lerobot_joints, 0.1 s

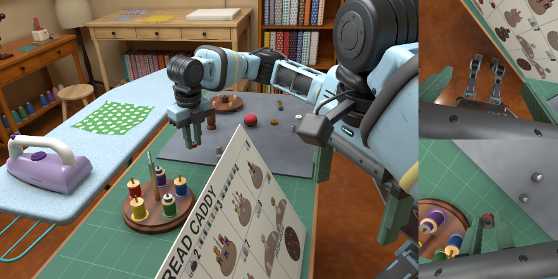R joints -43 98 88 108 96 -103 -82, 428 -472 108, 0 0 -100, -95 -32 0, 20. L joints 144 18 -64 102 -59 115 -83, 362 53 298, 0 0 -100, 0 -100 0, 110. Torso joints 355. Base. Camera 618 301 592, -25 -82 -52, -94 33 -7
{"right_j1.pos": -43.3, "right_j2.pos": 98.0, "right_j3.pos": 88.2, "right_j4.pos": 107.7, "right_j5.pos": 96.3, "right_j6.pos": -102.7, "right_j7.pos": -82.1, "right_grip.pos": 18, "left_j1.pos": 143.7, "left_j2.pos": 17.7, "left_j3.pos": -64.4, "left_j4.pos": 102.2, "left_j5.pos": -58.8, "left_j6.pos": 114.5, "left_j7.pos": -83.4, "left_grip.pos": 100, "t1.pos": 354.8, "forward.pos": 0.0, "left.pos": 0.0, "turn_left.pos": 0.0}

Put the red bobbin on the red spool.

{"right_j1.pos": -42.9, "right_j2.pos": 107.3, "right_j3.pos": 87.2, "right_j4.pos": 98.4, "right_j5.pos": 96.4, "right_j6.pos": -101.7, "right_j7.pos": -88.1, "right_grip.pos": 15, "left_j1.pos": 143.6, "left_j2.pos": 17.8, "left_j3.pos": -64.4, "left_j4.pos": 102.3, "left_j5.pos": -58.9, "left_j6.pos": 114.4, "left_j7.pos": -83.4, "left_grip.pos": 100, "t1.pos": 356.1, "forward.pos": -0.1, "left.pos": 0.0, "turn_left.pos": 0.0}
